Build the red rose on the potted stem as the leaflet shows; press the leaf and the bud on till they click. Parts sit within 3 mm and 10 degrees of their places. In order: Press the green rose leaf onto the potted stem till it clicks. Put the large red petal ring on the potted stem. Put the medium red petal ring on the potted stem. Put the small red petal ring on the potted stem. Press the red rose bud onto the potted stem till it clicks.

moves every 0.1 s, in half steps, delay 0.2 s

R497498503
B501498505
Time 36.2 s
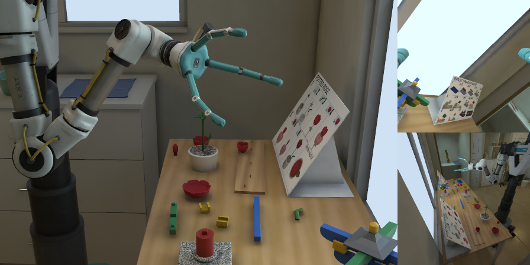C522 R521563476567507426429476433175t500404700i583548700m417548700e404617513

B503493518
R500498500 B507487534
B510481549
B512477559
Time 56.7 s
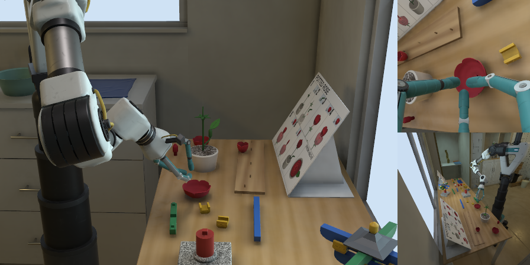C522 R487655554551572548444570455014t500486698i511506697m489506697e443573437

R494520500499498496500t500493502
hold
hold
R500498502
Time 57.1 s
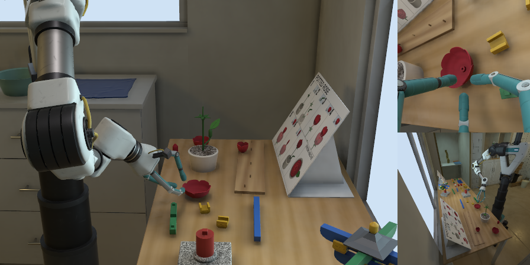C522 R484660554554569548448572454025t500481699i516509699m484510699e439576437

hold
hold
hold
R503498503
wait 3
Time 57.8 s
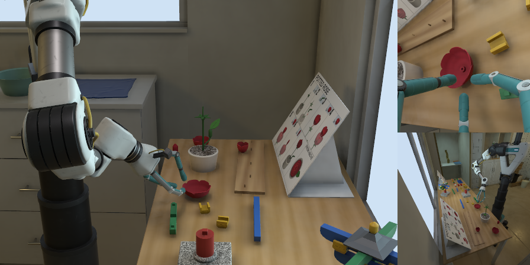C522 R485660554553570548448572454025t500481699i516509699m484510699e439576437

hold
R506516510
R513536516
R518548519
R516546517
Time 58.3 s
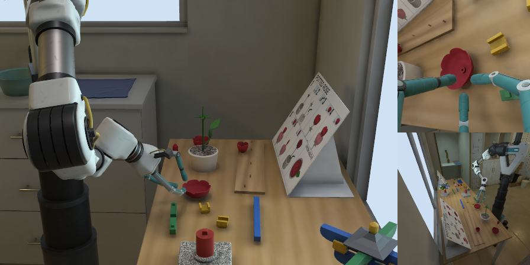C522 R485662555553570548448572454025t500481699i516509699m484510699e439578439

R513536514
R510526511
R506516508
R502508507
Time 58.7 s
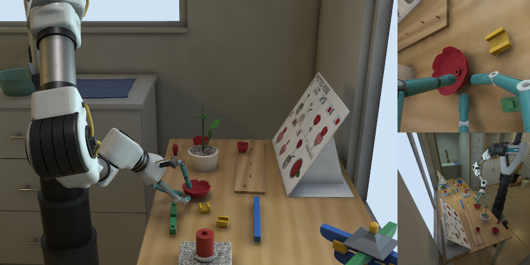C522 R488669557554569548448572454025t500481699i516509699m484510699e438583442

hold
R500500502
hold
Rt500504500i496498500m504498500
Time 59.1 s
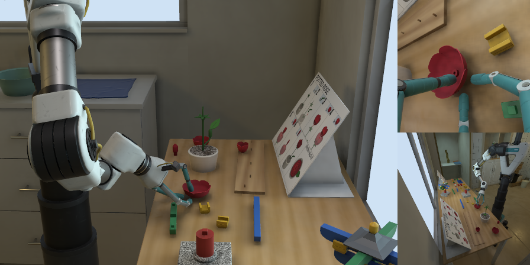C522 R489671558553570548448572454025t500481699i516509699m484510699e438583443

hold
Rt500504500i496498500m504498500
Rt500504500i496498500m504497500
Rt500504500i496498500
Rt500504500i496498500m504498500
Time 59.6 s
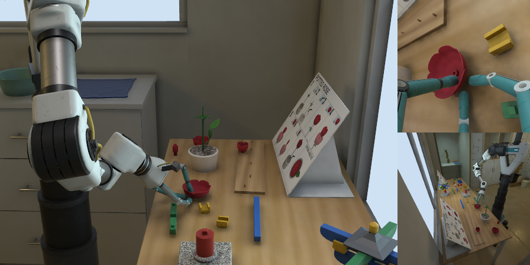C522 R489671558553570548448572454016t500485699i512507699m488507699e438583443

Rt500504500i496498500m504498500
Rt500504500i496498500m504498500
Rt500504500i496498500m504498500
Rt500499500i496497500m504497500
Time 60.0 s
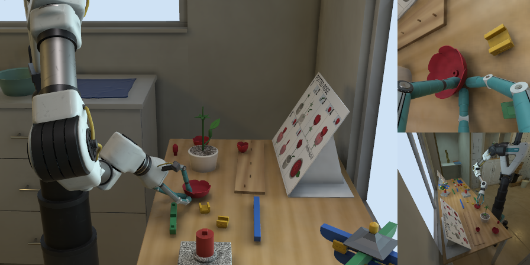C522 R489671558553570548448572454005t500491699i507505699m492505699e438583443

Rt500502499i498498499m502498499
Rt500505498i496497497m505497497
hold
Ri495497498m505497498
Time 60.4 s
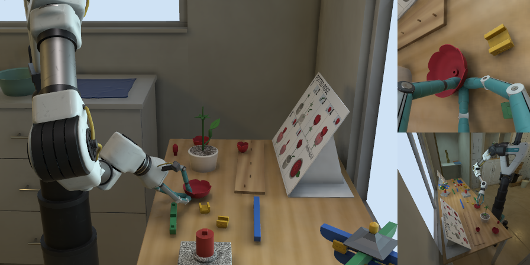C522 R489671558553570548448572454002t500491699i505503700m494503700e438583443

hold
hold
R503480503
R511460505
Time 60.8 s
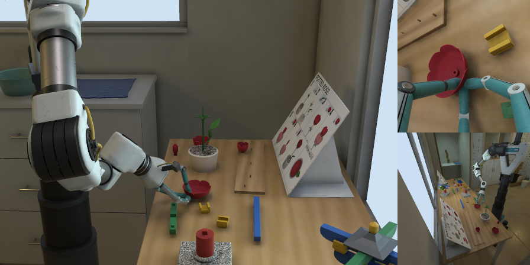C522 R489671558553570548448572454001t500492699i505504699m494504699e438583443

R535436515
R562420526500502500500
R587408540
R596402551498502500500
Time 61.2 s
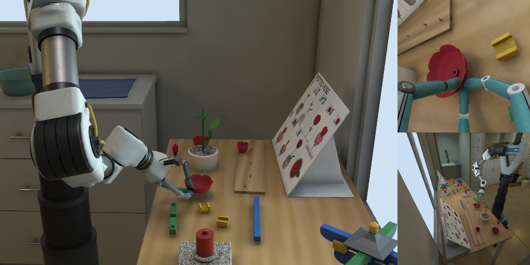C522 R493664559553570548448572454001t500492699i505504699m494504699e443581442

R595398563
R587394573497502497500
R567390585
R546388596
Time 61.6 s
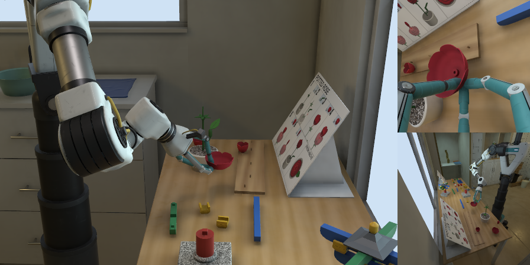C522 R509647568554570547448572454001t500492699i505504699m494504699e457582448

R513390604
R485394610
R450404607498502500500e535568632
R424416605e518570641
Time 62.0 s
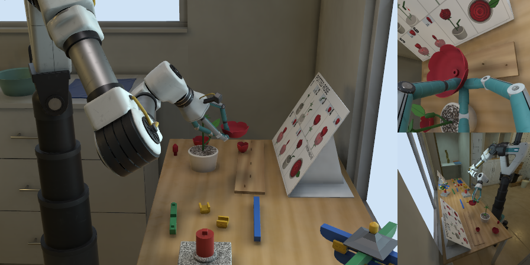C522 R517629584555570546448572453001t500492699i505504699m494504699e468591465

R404438593e499566636
R399460582e484556620
R415488559e475540582
R439508538500500500500e475526543
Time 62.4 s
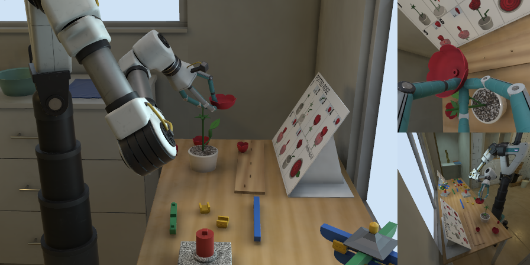C522 R505616602555570545448571453001t500492699i505504699m494503699e469603490

R466514518
hold
R493502502
hold
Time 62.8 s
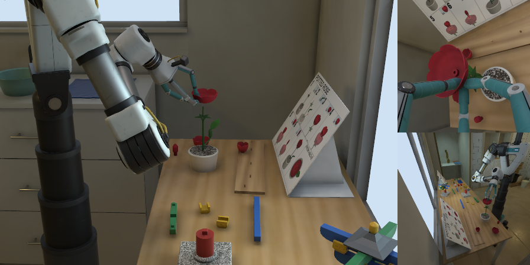C522 R495616608555570545448571453001t500492699i505504699m494504699e466606496

hold
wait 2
Ri496496499m505498499
R496498501
R494498500
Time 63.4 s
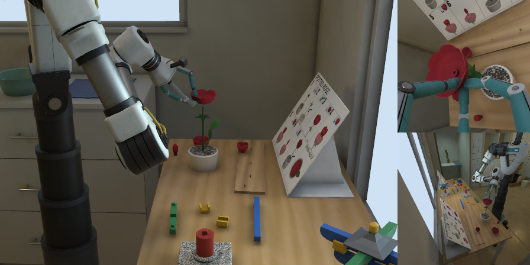C522 R495617608555570545448571453001t500492699i505504699m494504699e466606496

hold
hold
R498498501
hold
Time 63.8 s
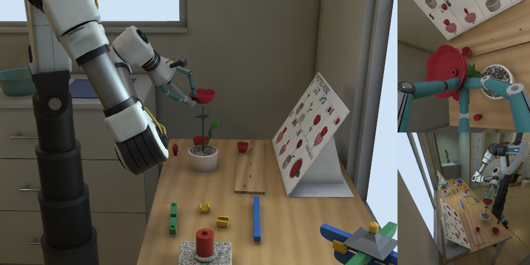C522 R494617608555570545448571453001t500492699i505503700m495504700e466606496

hold
R498496500497500505500
R498494500493500511500
R498500500493500511500
R496508501
R496512501497500503500
